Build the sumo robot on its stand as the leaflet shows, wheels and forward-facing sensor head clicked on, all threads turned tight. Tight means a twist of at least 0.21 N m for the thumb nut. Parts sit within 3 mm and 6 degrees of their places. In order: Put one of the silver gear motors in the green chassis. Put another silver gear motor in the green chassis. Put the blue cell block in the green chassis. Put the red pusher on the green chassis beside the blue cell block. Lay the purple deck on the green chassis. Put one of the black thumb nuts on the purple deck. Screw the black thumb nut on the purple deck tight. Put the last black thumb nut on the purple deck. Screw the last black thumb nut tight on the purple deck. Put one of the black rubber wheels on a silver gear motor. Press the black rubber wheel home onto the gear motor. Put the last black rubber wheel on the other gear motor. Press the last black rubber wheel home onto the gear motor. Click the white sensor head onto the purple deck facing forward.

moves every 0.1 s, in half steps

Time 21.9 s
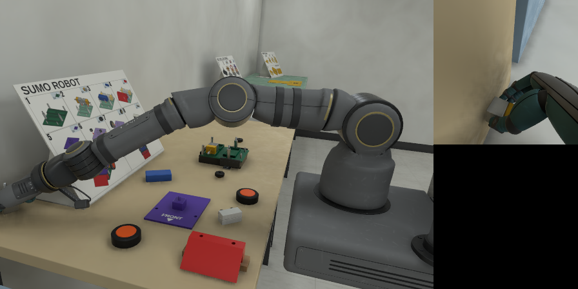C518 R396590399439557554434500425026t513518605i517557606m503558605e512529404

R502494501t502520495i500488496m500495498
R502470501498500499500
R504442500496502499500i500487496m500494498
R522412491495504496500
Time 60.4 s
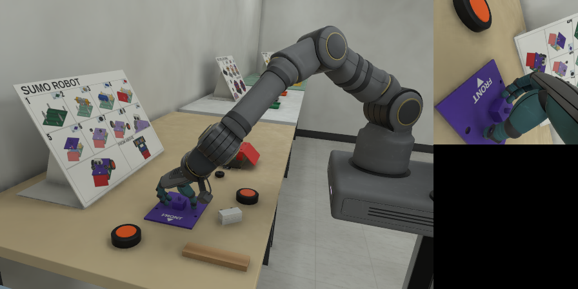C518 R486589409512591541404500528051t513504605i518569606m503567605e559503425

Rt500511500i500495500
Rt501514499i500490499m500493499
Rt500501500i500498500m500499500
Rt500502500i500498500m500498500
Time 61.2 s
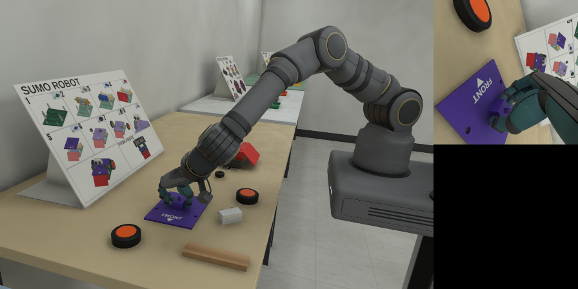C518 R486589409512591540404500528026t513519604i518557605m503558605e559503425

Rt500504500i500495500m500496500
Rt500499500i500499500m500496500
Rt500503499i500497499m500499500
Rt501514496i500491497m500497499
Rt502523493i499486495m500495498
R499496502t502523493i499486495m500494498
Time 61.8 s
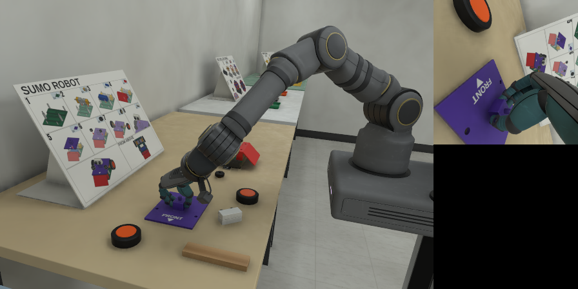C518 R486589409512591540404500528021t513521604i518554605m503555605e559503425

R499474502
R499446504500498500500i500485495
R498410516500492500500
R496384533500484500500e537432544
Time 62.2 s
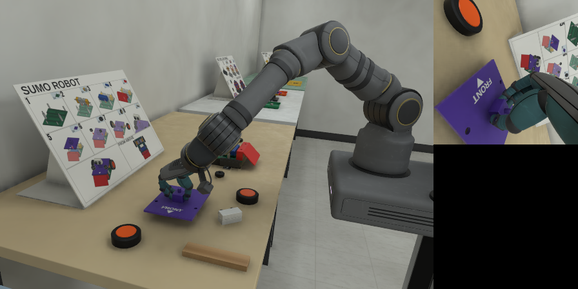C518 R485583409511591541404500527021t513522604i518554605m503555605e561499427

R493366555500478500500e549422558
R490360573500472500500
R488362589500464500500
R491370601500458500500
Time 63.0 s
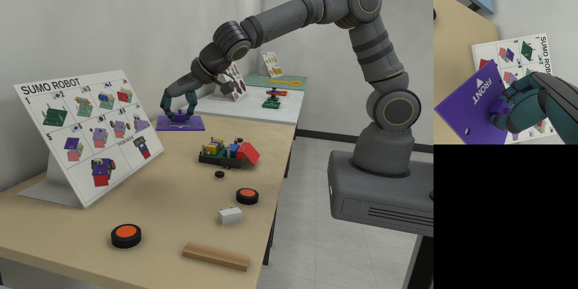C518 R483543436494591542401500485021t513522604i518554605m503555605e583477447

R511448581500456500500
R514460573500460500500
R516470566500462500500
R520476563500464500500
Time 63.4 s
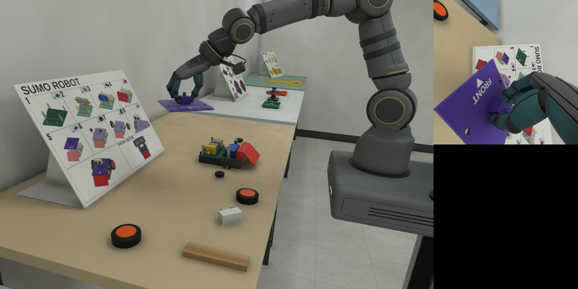C518 R484536447485591539407500464021t513522604i518554605m503555605e591474453

R522482561500464500500
R522486561502464501500
R528492564502462501500e530508564
R533500567500458500500m501493497e533516578
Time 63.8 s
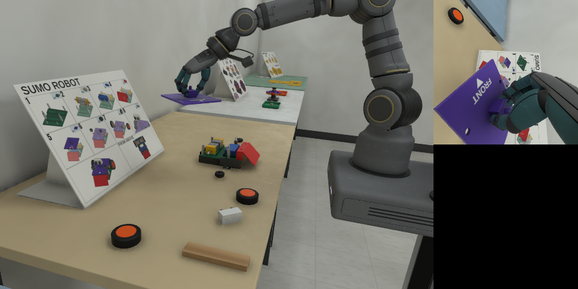C518 R487534457477591536416500446021t513522604i518554605m503555605e596474460

R548510579500452500500
R560520590500444500500
R576540600499440502500
R587560605499438502500
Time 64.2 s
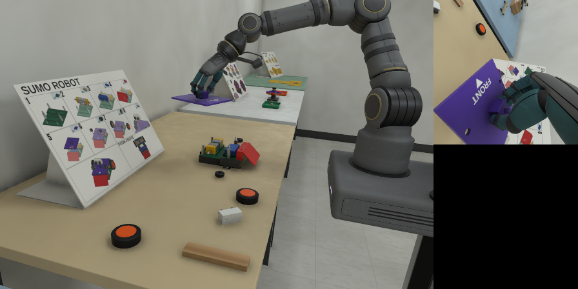C518 R496537471468591527437501422021t513521604i519554605m504555605e603480477

R591584600499442502500
R589602588500450500500
R574614570500460500500
R558618551501470498500
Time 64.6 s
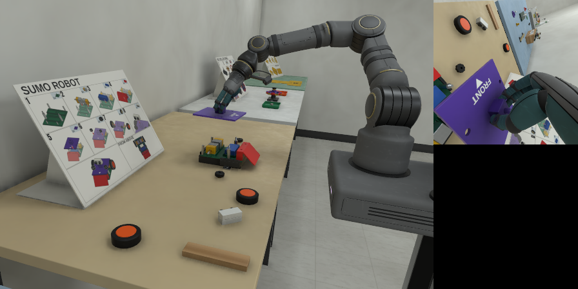C518 R510552486460590516462500407021t513521604i519554605m504555605e612493493

R536606530501480498500
R519586513
R507556505
R502528501500498500500
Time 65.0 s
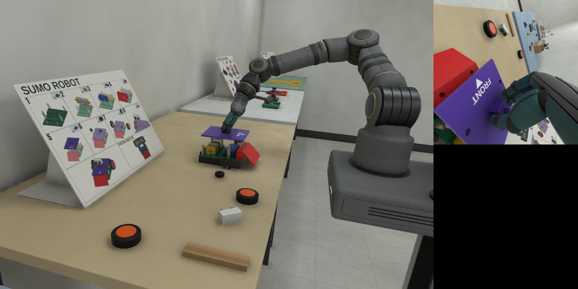C518 R515567490459591512471500404021t513521604i519554605m504555605e613501499

hold
hold
Rt503521493
hold
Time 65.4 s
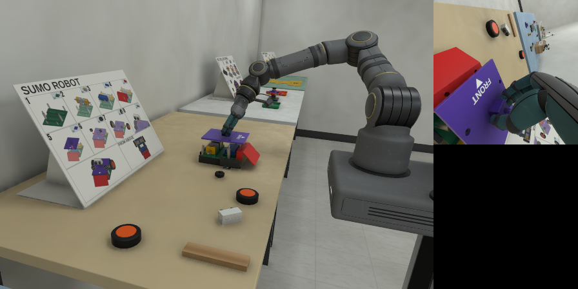C518 R515569490459591512471500404021t513521604i519554605m504555605e613502499

R500502500500502500500
R499506497500504500500
R499512497498506499500
R499514497
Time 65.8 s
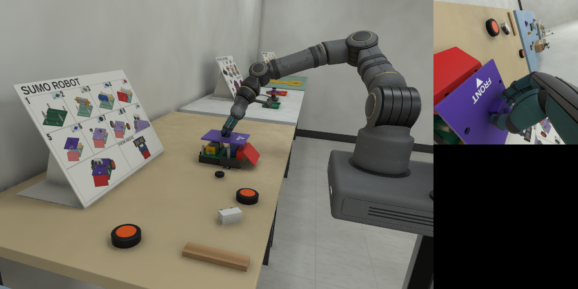C518 R515570489460591513470500405020t514521604i519554605m504555605e613502499

R500516500
R500516500
R500514500
R500514500
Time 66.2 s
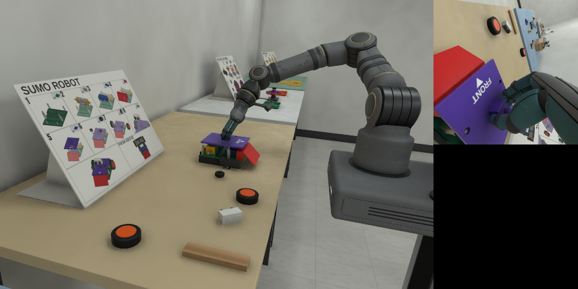C518 R515572489460591513468499405020t514521604i519554605m504555605e612503500

R500512500
R500510500
R498508499
hold
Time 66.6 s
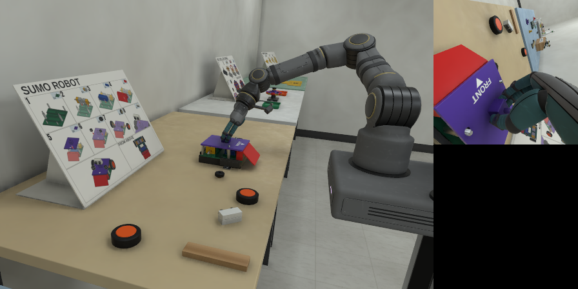C518 R515574489460591512468499405020t514521604i519554605m504555605e612503500

hold
R500500500
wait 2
Rt502512497i499492498m500496499
Rt500501500i500499500m500499500
Rt500499500i500501500m500501500
Rt500499500i500501500m500502500
Rt500499500i500502500m500502500
Rt500498500i500503500m500503500
Rt500493500i500509500m500507500
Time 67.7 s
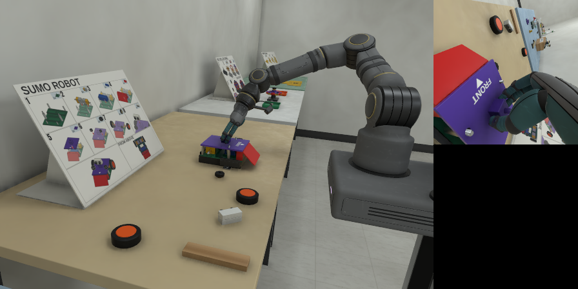C518 R515574489460591513469499405026t513519605i519557606m504558605e612504500

Rt500494500i500507500
Rt500497500i499505500
Rm499502500
hold
hold
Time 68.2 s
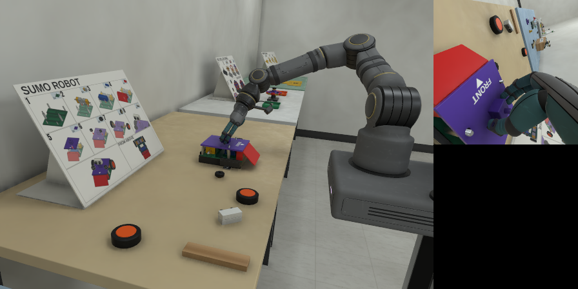C518 R515574489460591513468499405038t513514605i518564606m503564605e612504500

R500488500
R500462500
R495438483
R490426452498500495500
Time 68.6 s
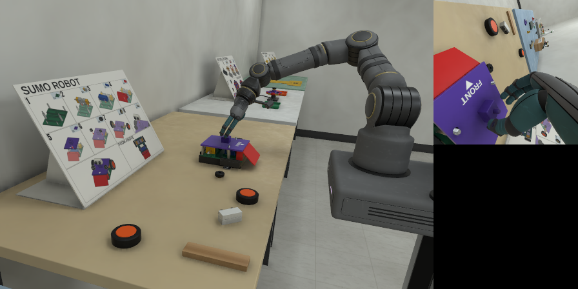C518 R515568488460591513468499405038t513514605i518564606m503564605e613501499

R482440415494500483500
R473472381489500466500
R470508367486500452500
R468538373482500444500
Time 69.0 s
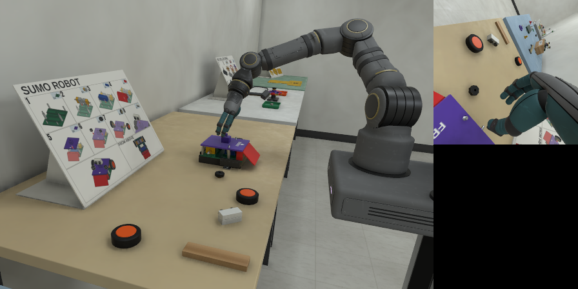C518 R511564469478597507468500405038t513514605i518564606m503564605e604494493

R474556397484500450500
R483566430489500462500
R492560459494500476500
R497540480
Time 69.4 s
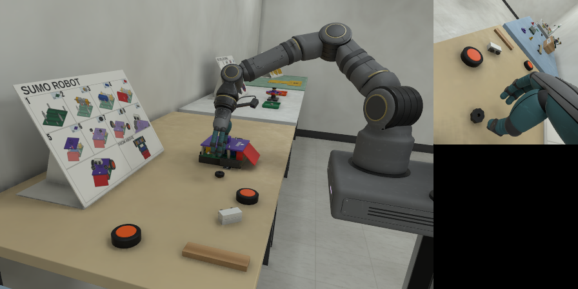C518 R509574458499600501468500405038t513514605i518564606m503564605e588498491

hold
hold
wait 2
Ri500501500
Rt499495501i499507501m500492496
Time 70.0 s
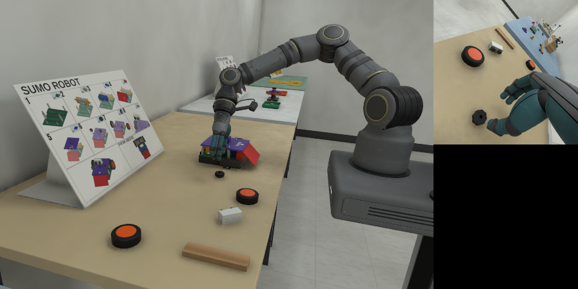C518 R509576457500600501468501405038t513514605i518565606m503564605e587499491

Rt500486501i498515501m501481485
Rt500480500i496521499m501475469
Rt500481498i496517497m502480466
Ri497510497m501491474
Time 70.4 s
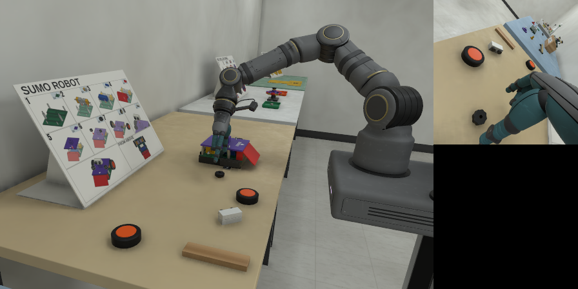C518 R509576457500600501468501405056t513493604i514586605m505537572e587499491

Rm501499488
Rm500500494
hold
hold
R499524502498500499500t500501500i500495501
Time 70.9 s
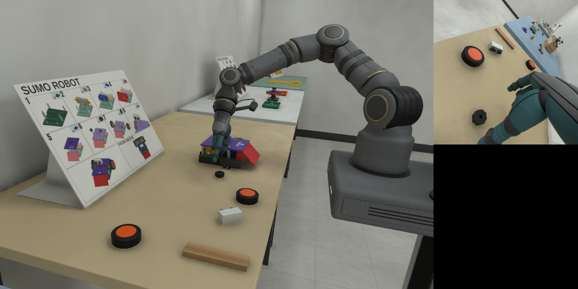C518 R509576457500600501468501405060t512490603i513589604m505537563e587499491

R501546503t500506501i500487502
R501566503t500512501i500483501
R502568501t500515501i500486501
R500560500t500512500i500488500
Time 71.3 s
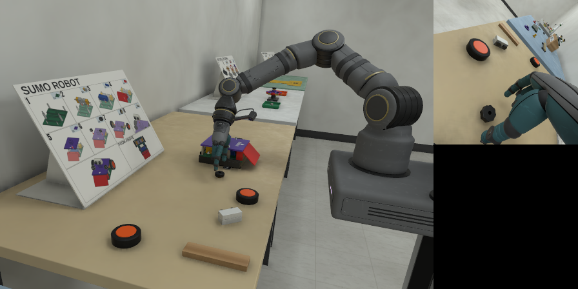C518 R509585457500600500468500405041t513501605i513572605m505537562e584504492

R500546500t500511500i500495500
R500530500t500505500i500496500
Rt500504500i500498500
Rt500503500i500498500
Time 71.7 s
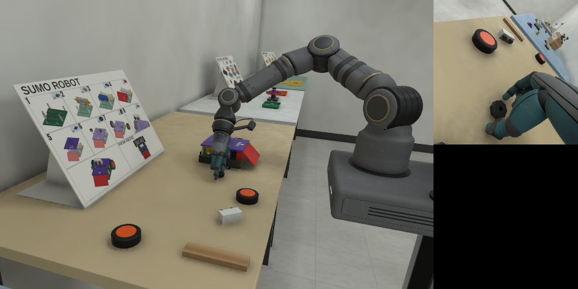C518 R509591457500600500468500405029t512510605i513566605m505537562e583507493

Rt500504500
Rt500505499i500494499
Rt501519496i502480495m500500498
Rt500504500i500495500m501500500
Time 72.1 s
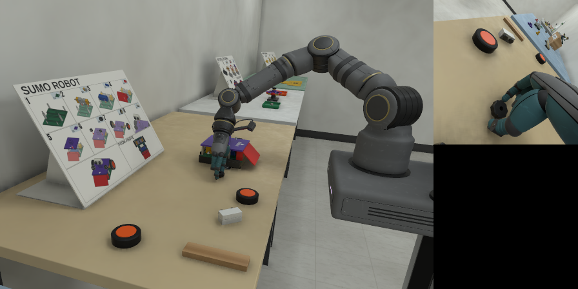C518 R509591457500600500468500405017t513518604i513558604m505537562e583507493

Rt500502501i499498501m500500501
Rt500505500i500496500m500500501
Rt502518495i503483494m500500497
Rt503526491i504475490m500500497
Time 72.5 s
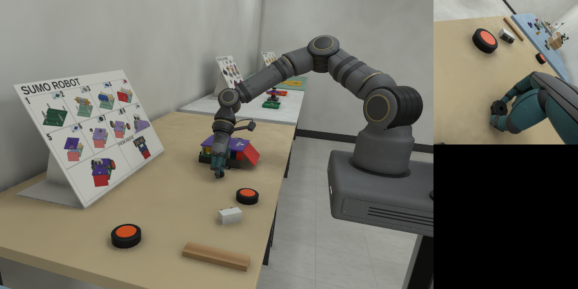C518 R509591457500600500468500405012t513521604i513555605m505536562e583507493

Rm500500497
R500486500499500502500m500500497
R501464498500498506500t503524491
R500444494498498523500t504524491m500500497
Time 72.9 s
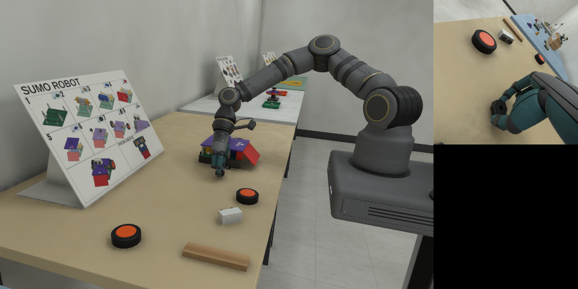C518 R509589457499600500468499405010t512523604i517554605m505537558e584506493

R500438487496500545500
R500428496498488557500
R501412513507466551500t506523492m500500498
R504406536514444531500
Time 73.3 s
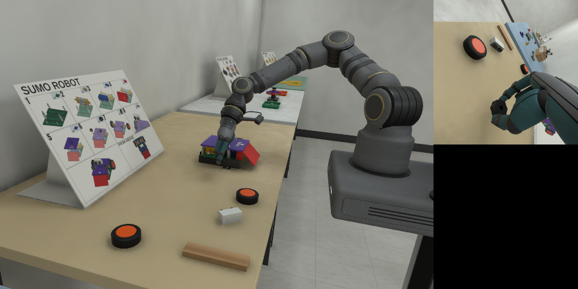C518 R509577456473596498476492403010t512523604i517555605m505537555e595502497

R508414554519432507500
R514434565520426486500t505524491m500501498
R519454569519426473500
R523476570516426463500
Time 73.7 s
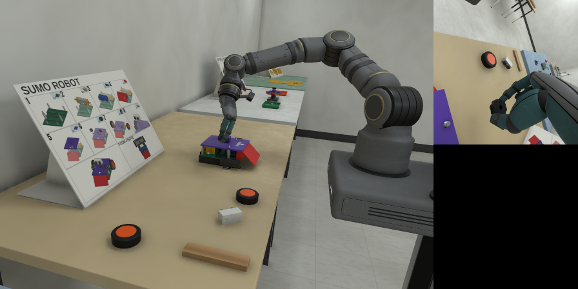C518 R510565466474597498516502401011t514522604i517555605m505537553e592503495

R526496569514428456500
R523518560511440459500
R519540541509458469500
R511544523505476481500
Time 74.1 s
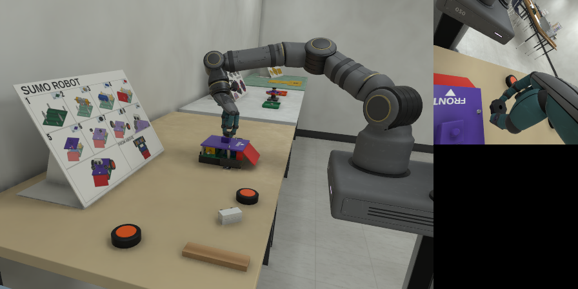C518 R515567476495600498549501413011t514522604i517555605m505538553e578509492

R507532511503488491500
hold
Rt505524491
hold
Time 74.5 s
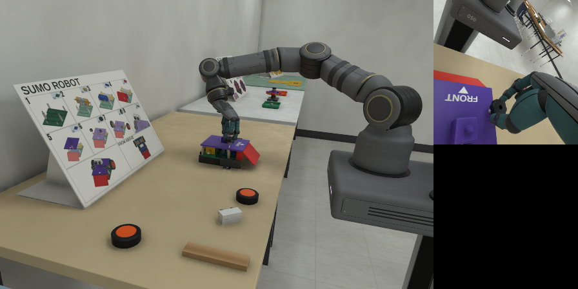C518 R516571477499600500554500416011t514522604i517555605m505538553e576511491

hold
hold
hold
R499500497
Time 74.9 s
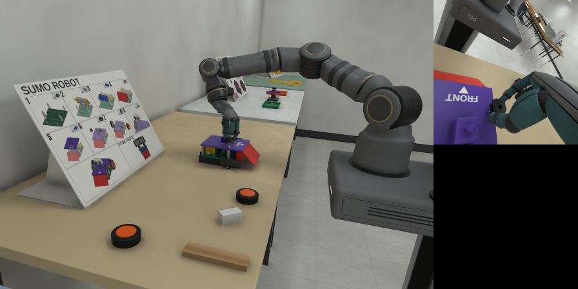C518 R516571477500600500554500416011t516522604i516555605m505538553e576511491

R498504495
R498506495
R497510497
R498510499
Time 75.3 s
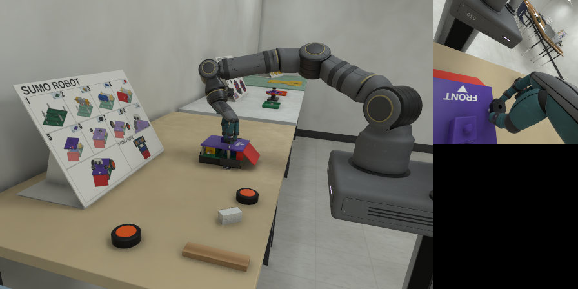C518 R515572476500600500554500416011t516522604i516555605m505538553e575512491

R500510500
R500510500
R500510500501508498500
R499506502500546500500e533494521
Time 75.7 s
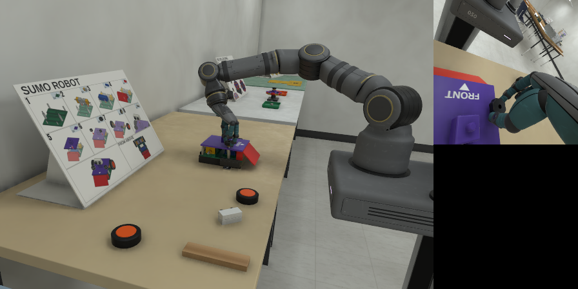C518 R515574476500600500553500415011t517522604i516555605m505538553e575513491

R497502503500592500500
R499500504500628500500
R498500506500646500500
R500500504500652500500
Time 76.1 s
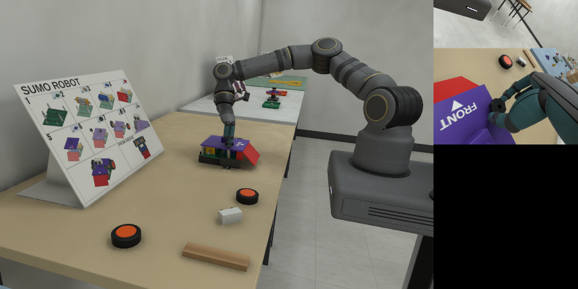C518 R515574477500600501496501400011t517522604i517554605m505538553e588506496

R500500504499652502500
R501500503499652502500
R503502503499652502500
R504502501500652500500
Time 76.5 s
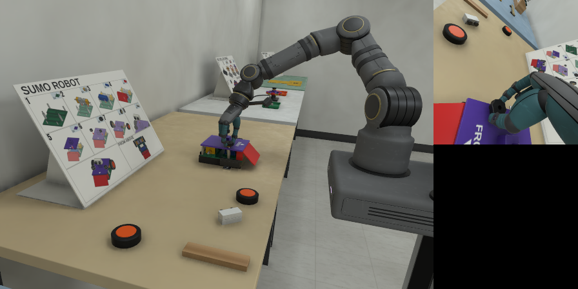C518 R515574478501600501422501438012t516521604i516553605m505538553e602490489

R506504502500646500500
R503502503499614502500
R503500503500578504500
R502500501501552503500
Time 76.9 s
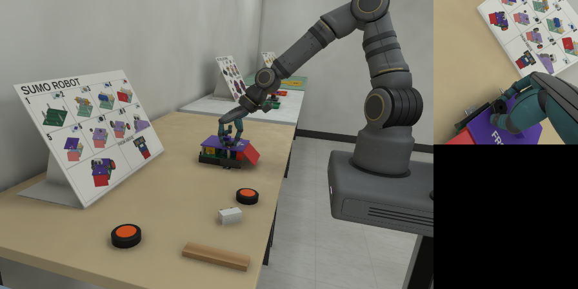C518 R516574478501600500400501502011t514522604i517554605m505538553e600476469

R502502501502538501500
R501502498500534500500
R501502498500532500500
R501502498501532498500
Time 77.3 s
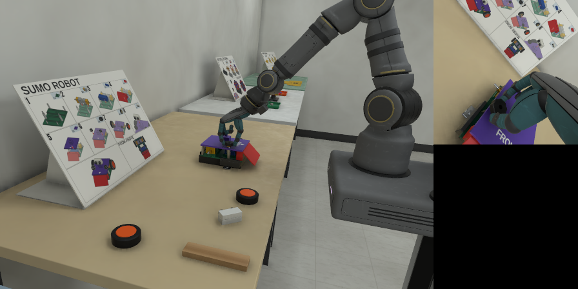C518 R516574478500600500403500524011t515522604i517554605m505538553e597473458

R501502498501532498500
R501502498501532498500
R501502498501532498500
R501502498503534499500e475504433
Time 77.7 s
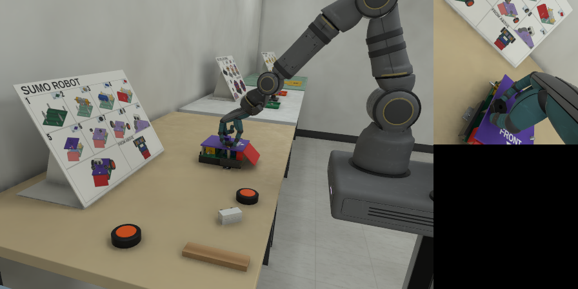C518 R516574478500600499409500542011t515522604i517554605m505538553e593473448

R501502498503534499500
R500500500503536499500t505524491
R500500500503536499500
R498500499503536499500
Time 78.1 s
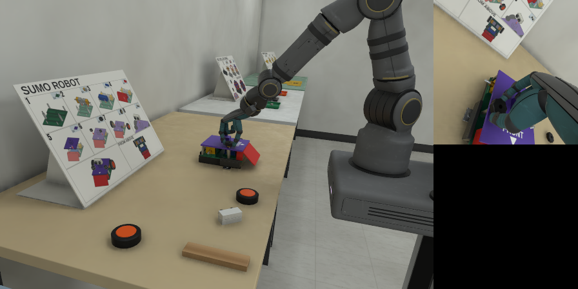C518 R517574478500600499420500560011t516523604i517555605m505538553e590474438

R499500497503536499500
R499500497503542499500
R499502497503570497500
R499500497503604497500
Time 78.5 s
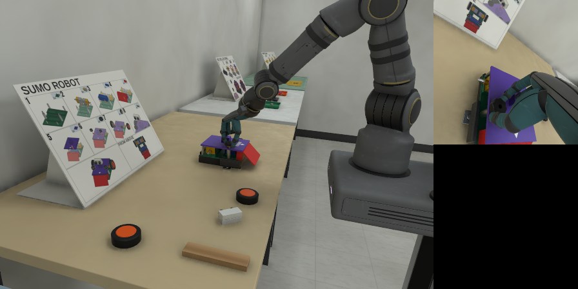C518 R517574478500600499438501578011t517522604i516555605m505538553e586477427

R500500496503630499500
R498500493503644499500e425590421
R496500492503648499500
R496500492501650498500
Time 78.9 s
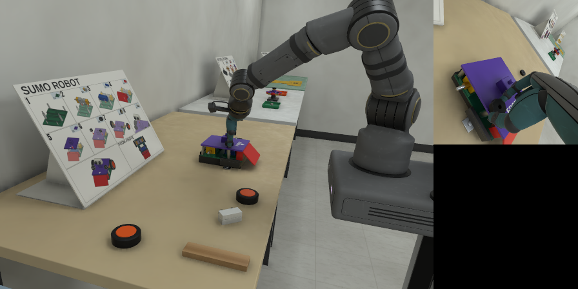C518 R517574478499600499510501600011t517522604i516554605m505538553e575490413

R496500492501652498500
R495502492501646498500
R496502492500608496500
R496500494500560496500
